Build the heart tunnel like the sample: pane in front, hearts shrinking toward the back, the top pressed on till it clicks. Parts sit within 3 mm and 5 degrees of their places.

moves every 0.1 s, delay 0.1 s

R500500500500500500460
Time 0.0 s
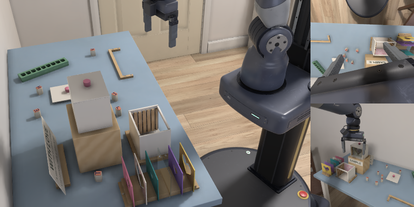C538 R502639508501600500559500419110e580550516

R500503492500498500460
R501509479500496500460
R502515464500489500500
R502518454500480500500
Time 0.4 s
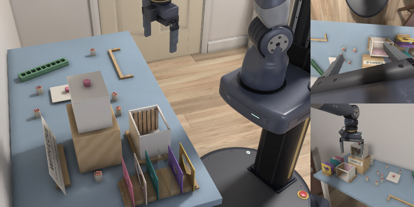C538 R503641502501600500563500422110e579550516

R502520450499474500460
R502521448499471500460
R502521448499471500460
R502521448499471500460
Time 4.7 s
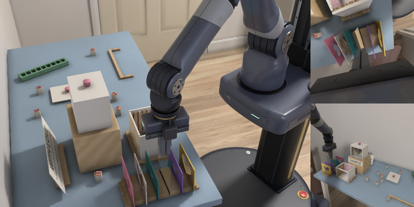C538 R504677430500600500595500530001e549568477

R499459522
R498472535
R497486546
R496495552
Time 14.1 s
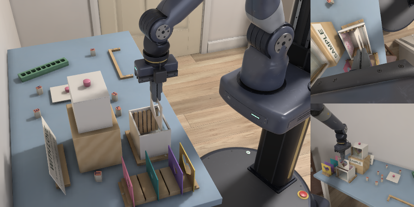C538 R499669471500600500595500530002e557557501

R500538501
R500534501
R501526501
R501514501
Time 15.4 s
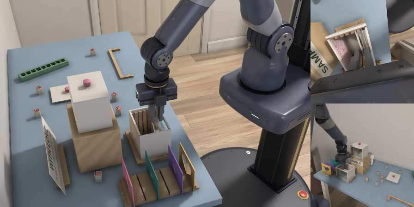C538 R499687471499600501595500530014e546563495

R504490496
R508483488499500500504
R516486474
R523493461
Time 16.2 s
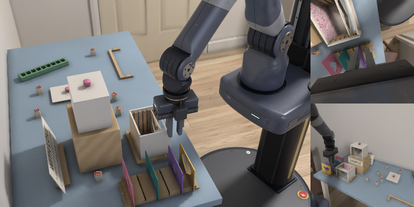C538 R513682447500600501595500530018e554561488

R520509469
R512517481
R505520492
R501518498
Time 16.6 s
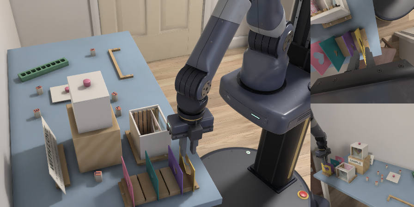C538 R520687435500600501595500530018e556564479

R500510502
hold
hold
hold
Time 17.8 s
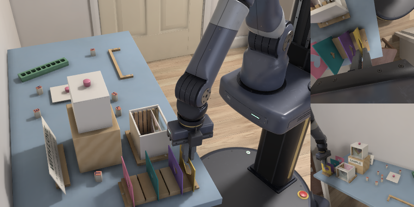C538 R520690435500600500595500530002e554567476

hold
hold
R500492501
R500479501
R500466501
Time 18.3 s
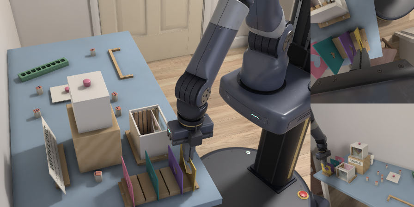C538 R520689435500600500595500530002e554566477

R500455502
R496451507
R491452514
R484464523
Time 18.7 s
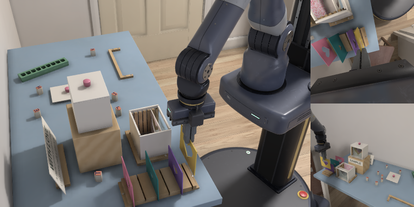C538 R519671436500600500595500530002e561559486

R476480534
R471493541
R470498543
R470500543
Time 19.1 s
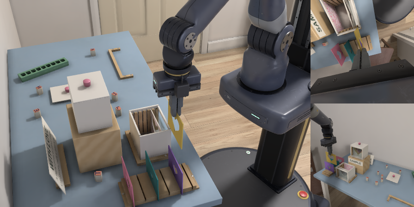C538 R510661450500600500595500530002e563556496

R470500543
R475503536
R483507525
R491507513
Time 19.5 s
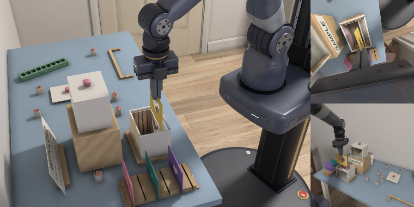C538 R498662467500600500595500530002e559556501

R497504505
hold
hold
hold
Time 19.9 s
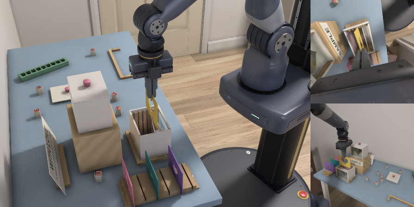C538 R496664470500600500595500530002e557557501

R500499500
hold
R500499500
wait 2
R501506500
R501514500
R501519501
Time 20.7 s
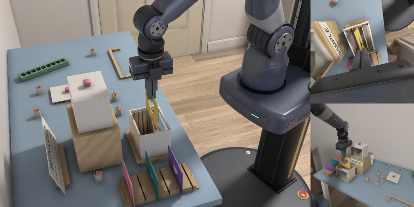C538 R496665470500600500595500530002e556557501

R501522501
R500530501
R500538500
R501534501
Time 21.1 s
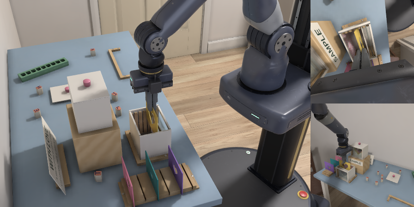C538 R496677470500600500595500530002e551560498

R501525501
R500512501
R500504500
hold
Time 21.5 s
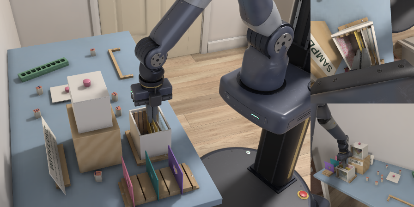C538 R496687470500600500595500530002e544564495

hold
R501499501500500500512
hold
hold
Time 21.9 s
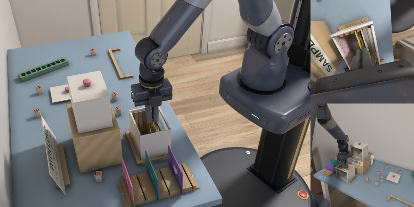C538 R496687470500600500595500530010e544564495

hold
hold
R499493496
R498484490500500500504
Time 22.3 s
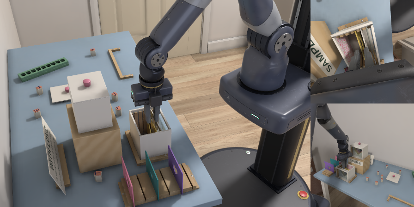C538 R496686470500600500595500530014e544564495

R496484477
R493491461
R491497452
R490499448
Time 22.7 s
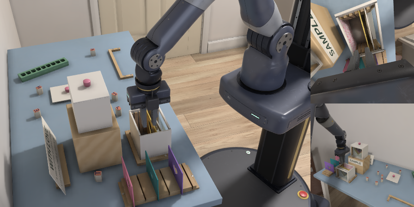C538 R493681457500600501595500530018e545564491

R488500449499500500500
R487500451
R482501453
R478502456
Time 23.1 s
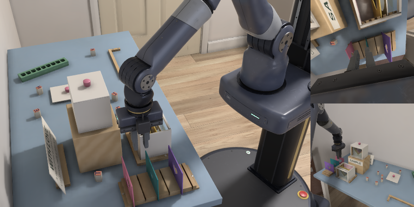C538 R487681435500600500595500530018e541572479

R480508467
R487515481
R494519492
R498518499
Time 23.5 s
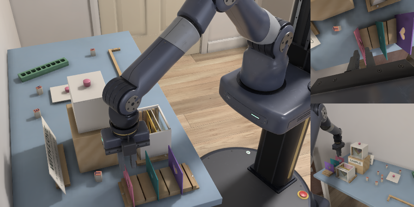C538 R479686422500600500595499530018e534584470

R500511501
hold
R501500501
hold
hold
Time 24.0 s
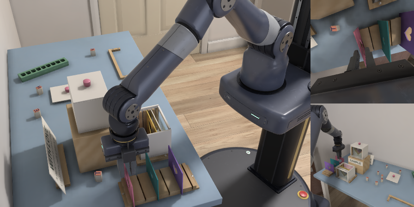C538 R479690422500600500595500530018e532586469

hold
hold
R501499502
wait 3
R500499501500500500482
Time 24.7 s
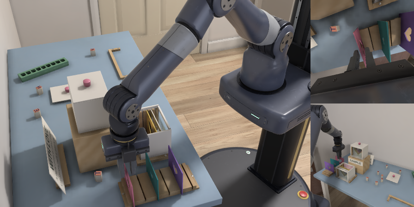C538 R479691422500600500595500530018e533586469

hold
hold
R501499501
R501496501
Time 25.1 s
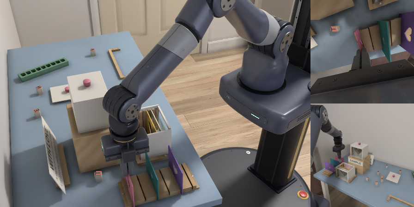C538 R479690422500600500595500530002e532586469

R501485501
R501471501
R501459501
R501454504
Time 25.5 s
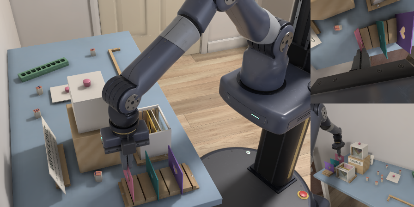C538 R479682422500600500595500530002e534583470

R502452510
R505459519
R508471531
R510484541
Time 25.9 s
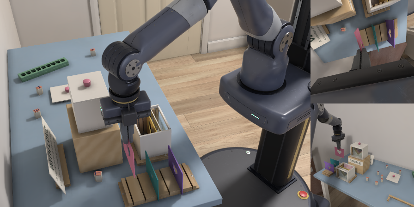C538 R481663428500600500595500530002e540574477

R511494546
R513498548
R513499549
R513499549
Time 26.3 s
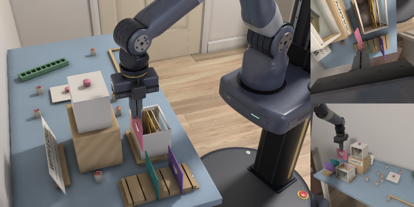C538 R487661448500600500595500530002e547564489

R512500547
R511501541
R508505530
R505508517
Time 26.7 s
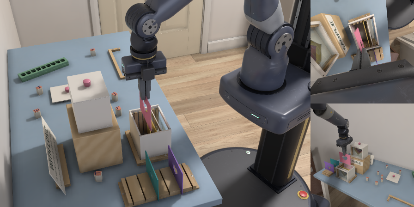C538 R492661467500600499595500530002e554558499

R502505507
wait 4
R500500500
hold
hold
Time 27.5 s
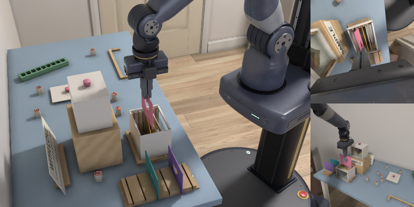C538 R492663469500600500595500530002e554558501

R501506501
R501514501
R501519500
R500522500
R500531501
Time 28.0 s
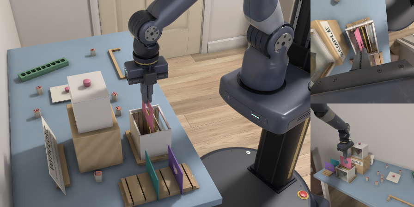C538 R492669469500600500595500530002e552559499

R500538501
R500533500
R501525501
R501513501
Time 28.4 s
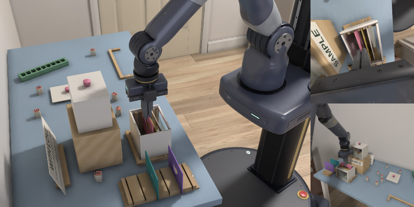C538 R492683469501600500595499530002e544564495

hold
hold
hold
hold
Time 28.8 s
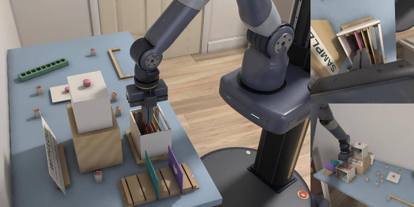C538 R493687469500600500595500530002e542565494

R500499500500500500512
hold
hold
R501500501
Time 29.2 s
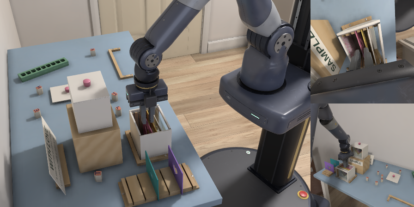C538 R492687469500600500595500530014e542565494

R501499500
R503491496
R507483489500500500504
R514485474
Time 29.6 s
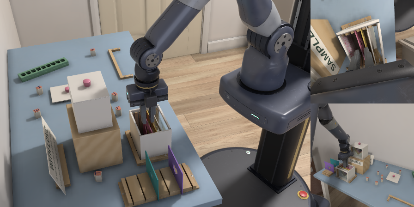C538 R493685469500600500595500530014e543564494

R521492461
R525497455
R527499454
R526501454
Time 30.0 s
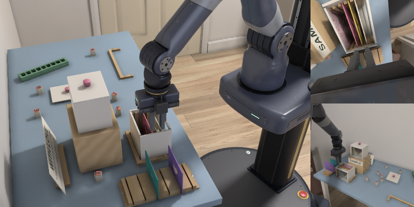C538 R501681453500600501595500530018e549563488

R524503456
R518509467
R512517480
R505520492
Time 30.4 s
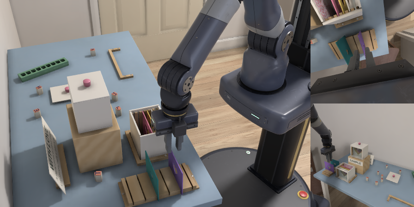C538 R511683435500600501595500530018e552566479

R501517499
R500510501
hold
hold
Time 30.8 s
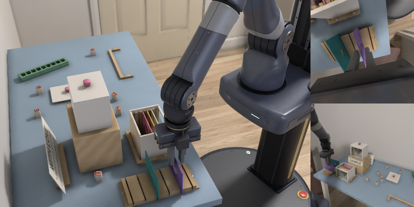C538 R512691432500600501596500530018e550570474

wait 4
R500499502
hold
hold
hold
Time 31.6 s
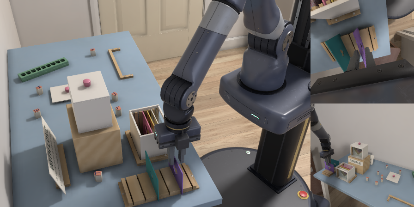C538 R512690432500600500596500530018e550570475

R500499500500500500482
hold
hold
hold
R501494501
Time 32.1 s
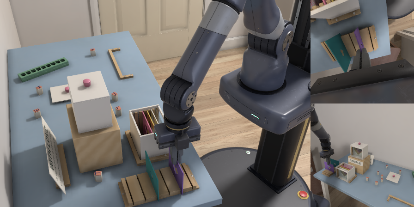C538 R512690432500600500596500530002e550570474

R501481501
R500466502
R499455502
R497450506
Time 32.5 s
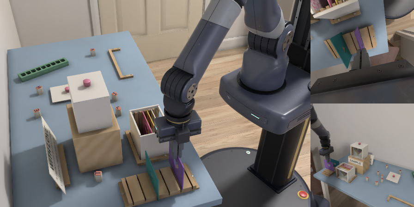C538 R512683432500600500595500530002e553566478

R493453513
R486462523
R478479534500500500500
R473491541
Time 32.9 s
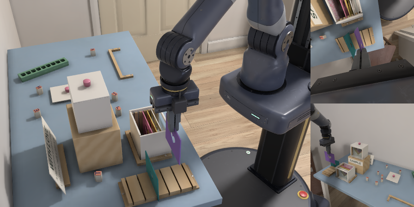C538 R509663438500600500595500530002e559559488

R472497544
R472500545
R472500544
R476502537
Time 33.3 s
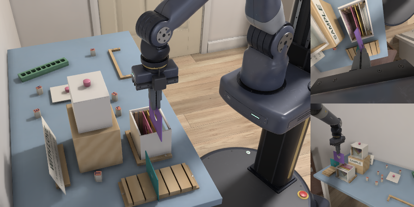C538 R497661456501600500595499530002e556558496

R484506526
R491507514
R497504506
R500501501
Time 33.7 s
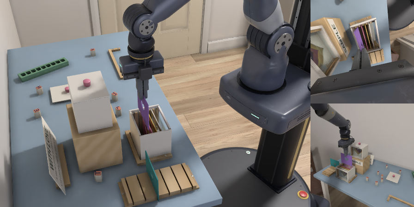C538 R489663468500600500595500530002e552559500

hold
hold
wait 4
R501507500
R501514500
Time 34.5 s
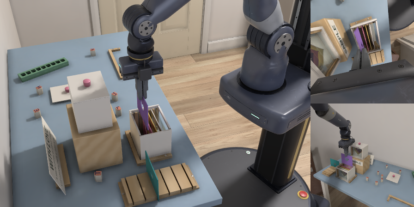C538 R489663468500600500595500530002e552559500

R501518500
R501522500
R501532501
R500537501
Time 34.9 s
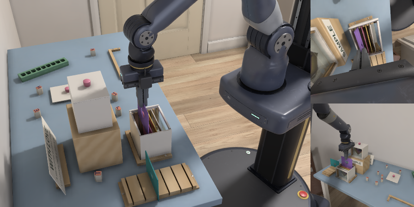C538 R489671468500600500595500530002e548561498

R500534501
R501525500
R501514500
hold
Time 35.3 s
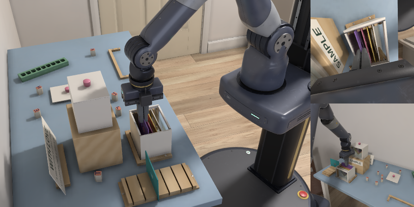C538 R489686468500600500595500530002e541566494

hold
hold
R500499501500500500512
hold
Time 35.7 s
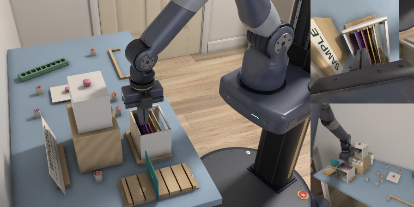C538 R489687468500600500595500530002e540566493

hold
hold
R501495498
R502486492
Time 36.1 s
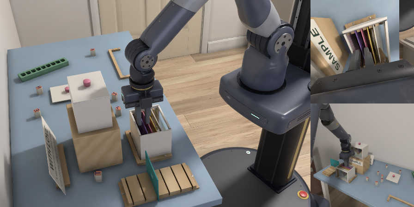C538 R489687468500600500595500530014e540566494

R504483480500500500504
R507489464
R509496452
R509499448
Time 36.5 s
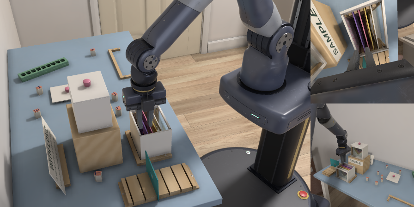C538 R491681456500600500595500530018e543566490

R509500447
R510501448
R509505457
R506513471
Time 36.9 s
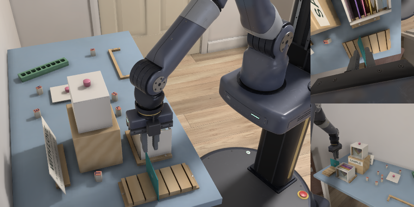C538 R495682433500600501595500530018e544571479

R503519485
R501519495
R500514500
R500506502
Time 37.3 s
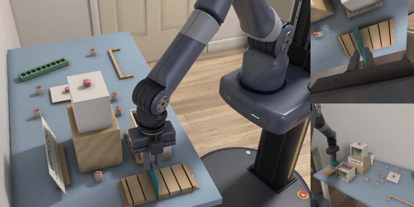C538 R496690427500600501595499530018e542576472

hold
hold
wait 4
R500499502
hold
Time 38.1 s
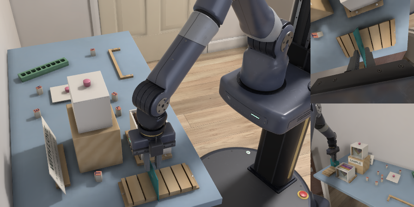C538 R496691427500600500595500530018e541577472

hold
hold
R501499501500500500482
hold
hold
